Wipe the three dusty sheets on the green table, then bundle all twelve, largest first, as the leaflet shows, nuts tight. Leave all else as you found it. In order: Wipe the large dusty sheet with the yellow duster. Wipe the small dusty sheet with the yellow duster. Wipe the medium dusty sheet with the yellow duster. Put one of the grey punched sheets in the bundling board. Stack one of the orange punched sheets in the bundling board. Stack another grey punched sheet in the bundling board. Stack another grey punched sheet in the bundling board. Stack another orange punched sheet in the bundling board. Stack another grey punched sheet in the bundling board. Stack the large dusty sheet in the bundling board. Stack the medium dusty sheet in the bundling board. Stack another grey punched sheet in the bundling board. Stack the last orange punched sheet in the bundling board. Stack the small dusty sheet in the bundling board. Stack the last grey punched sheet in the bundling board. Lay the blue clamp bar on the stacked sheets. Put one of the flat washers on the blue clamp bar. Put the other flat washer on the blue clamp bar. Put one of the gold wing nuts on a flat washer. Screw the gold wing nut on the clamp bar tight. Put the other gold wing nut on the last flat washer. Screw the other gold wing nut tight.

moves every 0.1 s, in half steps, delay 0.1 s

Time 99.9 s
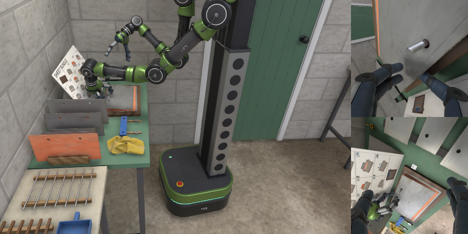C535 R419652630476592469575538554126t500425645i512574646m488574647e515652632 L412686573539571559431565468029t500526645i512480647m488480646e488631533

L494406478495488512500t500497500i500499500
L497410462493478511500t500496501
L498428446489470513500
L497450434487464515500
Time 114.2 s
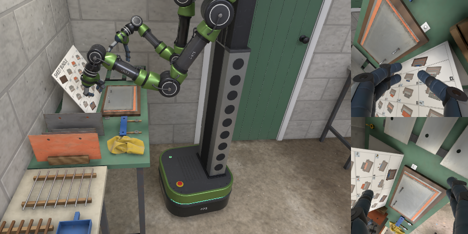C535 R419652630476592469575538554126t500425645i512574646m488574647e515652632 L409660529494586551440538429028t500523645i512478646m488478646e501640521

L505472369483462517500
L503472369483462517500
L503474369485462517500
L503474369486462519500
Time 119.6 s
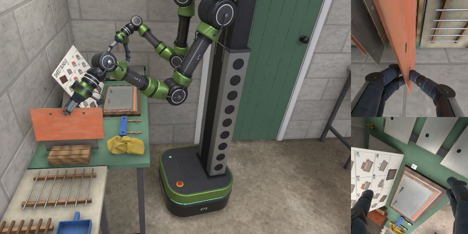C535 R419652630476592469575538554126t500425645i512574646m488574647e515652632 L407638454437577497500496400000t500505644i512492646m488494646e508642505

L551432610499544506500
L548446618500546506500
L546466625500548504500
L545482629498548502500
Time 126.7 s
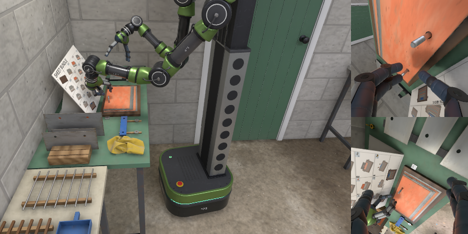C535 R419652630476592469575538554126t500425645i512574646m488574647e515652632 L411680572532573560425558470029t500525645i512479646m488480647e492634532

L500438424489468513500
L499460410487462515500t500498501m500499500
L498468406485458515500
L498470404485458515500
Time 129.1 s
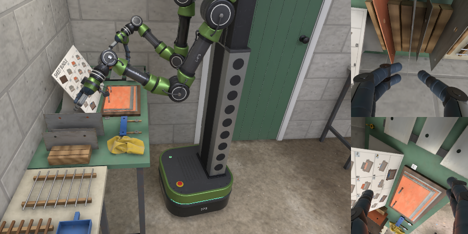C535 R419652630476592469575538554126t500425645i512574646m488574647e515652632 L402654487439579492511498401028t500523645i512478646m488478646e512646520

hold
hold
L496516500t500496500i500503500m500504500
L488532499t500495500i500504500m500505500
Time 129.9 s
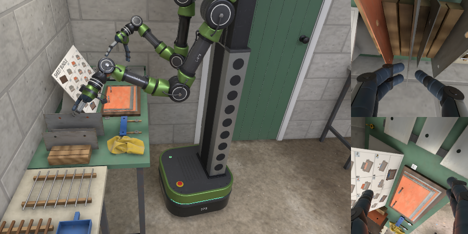C535 R419652630476592469575538554126t500425645i512574646m488574647e515652632 L399663487439579492511499401018t500518645i512483646m488483646e512646520

L488530499t500498500i500501500m500502500
Lt500492497i500506498m500506498
Lt500504502i500498502m500498502
hold
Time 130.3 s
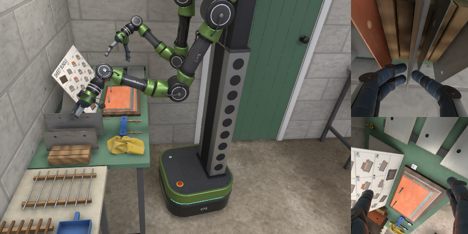C535 R419652630476592469575538554126t500425645i512574646m488574647e515652632 L396668486439579492511499401006t500511643i512488645m488488645e512645519

hold
hold
Lt500496500i500504500m500505500
Lt500496500i500505500
Lt500496500i500505500m500505500
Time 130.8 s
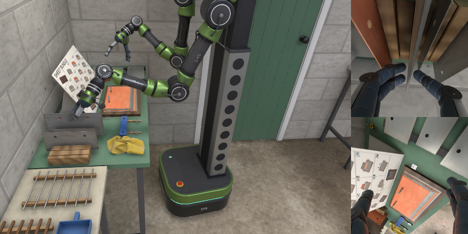C535 R419652630476592469575538554126t500425645i512574646m488574647e515652632 L396668486439579492511499401013t500515645i512485647m488486647e512645519

Lt500496500i500505500m500505500
Lt500496500i500505500m500505500
Lt500496500i500505500m500505500
Lt500499500i500501500m500501500
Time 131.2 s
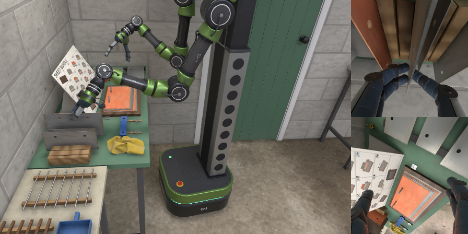C535 R419652630476592469575538554126t500425645i512574646m488574647e515652632 L396668486439579492511499401001t500510645i512492647m488492647e512645519

Lt500488494i500509496m500510495
L502486500t500476485i500518490m500520489
L502460500t500469478i500525485m500526484
L504430500
L510404501t500471480i500525485m500526484
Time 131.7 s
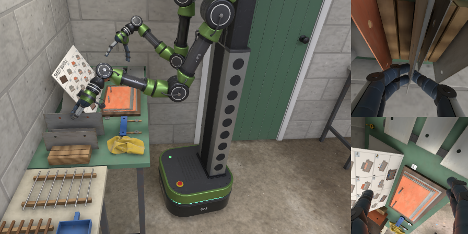C535 R419652630476592469575538554126t500425645i512574646m488574647e515652632 L396667486439579492511499401000t500507644i512494646m488494646e511645519

L525392506500508500500
L547388514500520500500
L564392525500532500500
L577400534500540500500
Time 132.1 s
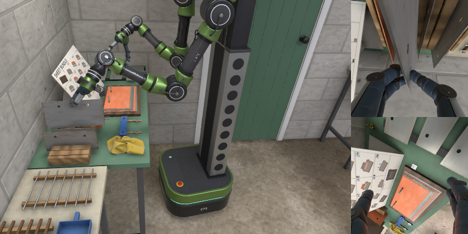C535 R419652630476592469575538554126t500425645i512574646m488574647e515652632 L398652487439579494509499400000t500506643i512494646m488495646e509644519

L578410544498546500500
L575420554498548500500
L568434565500548500500
L562444573500548500500
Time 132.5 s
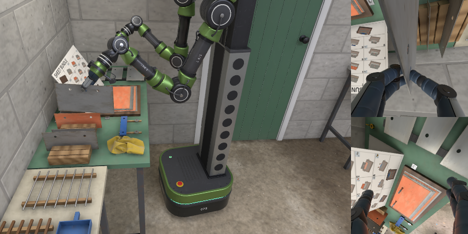C535 R419652630476592469575538554126t500425645i512574646m488574647e515652632 L411636493439579508486498401000t500506643i512494646m488494646e514646518

L557458580500548500500
L553468588500548500500
L548478596502548500500
L543488603502548500500t500472482
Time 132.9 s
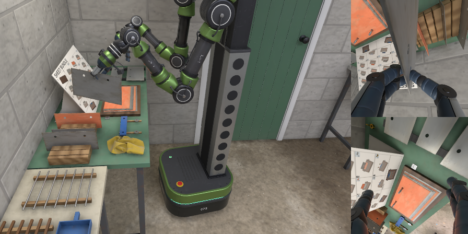C535 R419652630476592469575538554126t500425645i512574646m488574647e515652632 L422626508444579526456498410000t500506643i512494646m488494646e517647519

L539498607502548500500
L535508611500550500500
L531516614500548500500
L529526614502548498500
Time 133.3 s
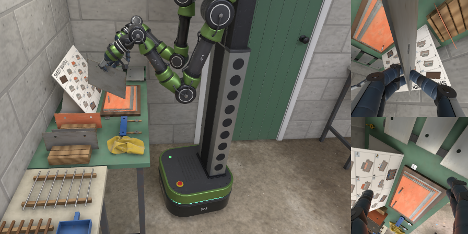C535 R419652630476592469575538554126t500425645i512574646m488574647e515652632 L429626526454579540433498426000t500506643i512494646m488494646e521649522

L528532614502548498500
L528540614502548498500
L526548614502548500500
L525554610502548500500
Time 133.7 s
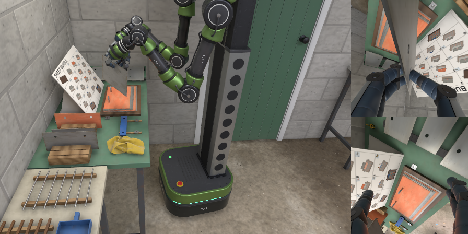C535 R419652630476592469575538554126t500425645i512574646m488574647e515652632 L433631546468580551415499448000t500506643i512494646m488494646e526650525

L525560606502548500500
L524566600504548500500
L521574589504542500500
L518580569502530500500
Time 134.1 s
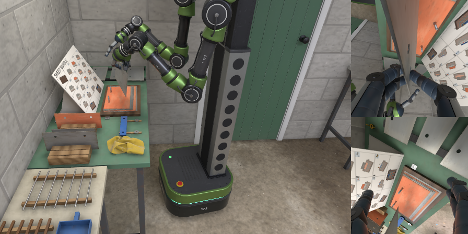C535 R419652630476592469575538554126t500425645i512574646m488574647e515652632 L438642565484579559403500474000t500506643i512494646m488495646e531651527

L512584547502518500500
L506580530
L503564516
L503536508
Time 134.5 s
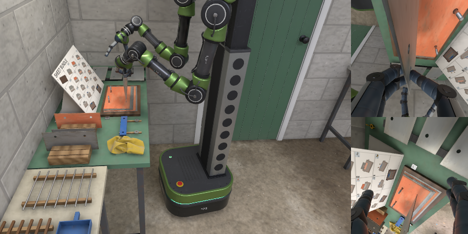C535 R419652630476592469575538554126t500425645i512574646m488574647e515652632 L440656575493579561401501488000t500506643i512494646m488494646e536652527

hold
hold
hold
hold
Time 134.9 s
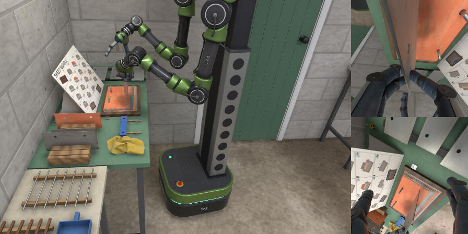C535 R419652630476592469575538554126t500425645i512574646m488574647e515652632 L440661576493579562401501488000t500506643i512494646m488495646e538652526

L502500496500508496500
L498506494501516490500
L492510495503522482500t500473483i500526484m500527484
L483512493504522476500
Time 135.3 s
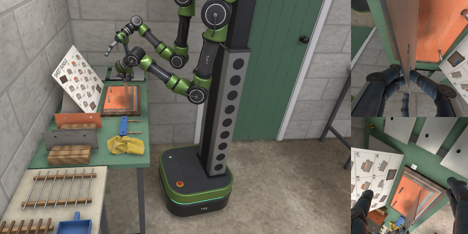C535 R419652630476592469575538554126t500425645i512574646m488574647e515652632 L440662576497579562400503492000t500506643i512494646m488494646e536652527

L471510492505514467500
L459508491505504461500
L451508492503494460500
L445514492501488458500
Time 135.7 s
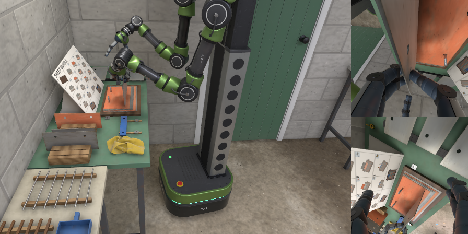C535 R419652630476592469575538554126t500425645i512574646m488574647e515652632 L436664575517575563402521502000t500506643i512494646m488495646e523649528

L445520492497484460500
L445526492495480460500
L447534494491478463500
L450540496487478465500
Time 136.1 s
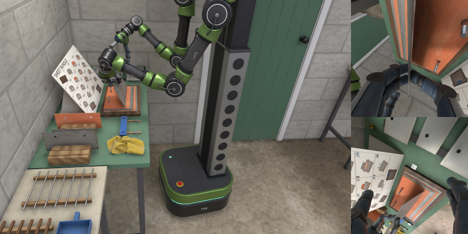C535 R419652630476592469575538554126t500425645i512574646m488574647e515652632 L426666574530570565411544494000t500507644i512494646m488495646e508643529

L454544498483478467500
L458546497480480472500
L466544497480482476500
L476536498482486481500
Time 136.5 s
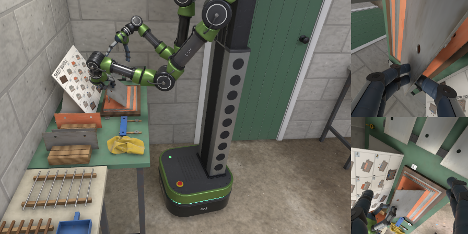C535 R419652630476592469575538554126t500425645i512574646m488574647e515652632 L417674574537568564424561479000t500508645i512495646m488496646e496637531

L488522499t500470480i500525485m500524485
hold
L500502498496498502500
hold
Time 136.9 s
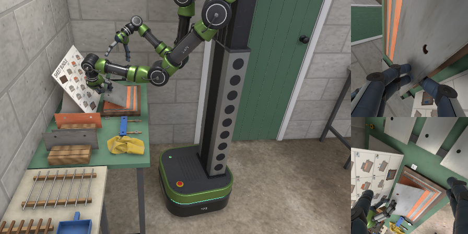C535 R419652630476592469575538554126t500425645i512574646m488574647e515652632 L414679573540569561431566470000t500510645i512495645m488496646e490632533

hold
hold
L500502500500500500500
L500506500500500496500t500468479i500524486m500523486
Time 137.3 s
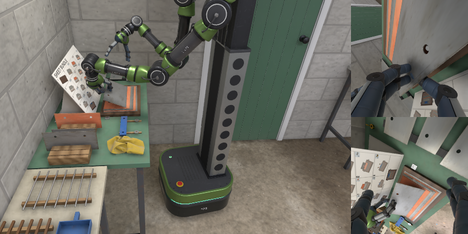C535 R419652630476592469575538554126t500425645i512574646m488574647e515652632 L414679573540569560432566469000t500510645i512495645m488496646e490632533

L502510500499502492500
L502512500499500490500
L502516500501500490500
L502514500501500492500
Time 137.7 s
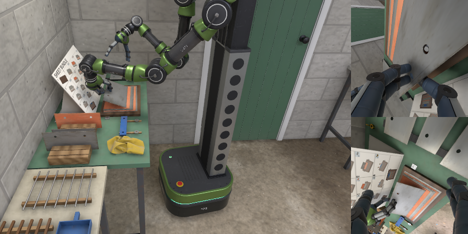C535 R419652630476592469575538554126t500425645i512574646m488574647e515652632 L414681573544566561436570470000t500510645i512495645m488496645e487630533

L502506500500500496500
hold
hold
hold
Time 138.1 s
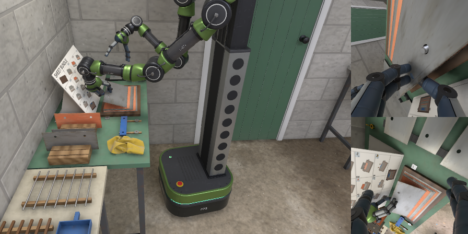C535 R419652630476592469575538554126t500425645i512574646m488574647e515652632 L414682574547564561439573470000t500510645i512495645m488496645e484628533

hold
L506506500500500502500t500475485i500518490m500518490
L508512501t500491496i500506497m500506497
L508516501499500506500t500501500i500499500m500499500
L504514500499500510500t500502500i500498500m500497500
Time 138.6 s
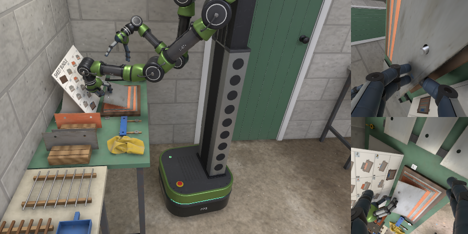C535 R419652630476592469575538554126t500425645i512574646m488574647e515652632 L414683574547564561439573471000t500511646i512494645m488496645e484628533

L496508496498500520500t500502499i500497500m500496500
L485500493496500528500t500502499i500496500m500495500
L481484492496500530500t500510499i500486501m500486501
L483462491496500526500t500511499i500487501m500486501
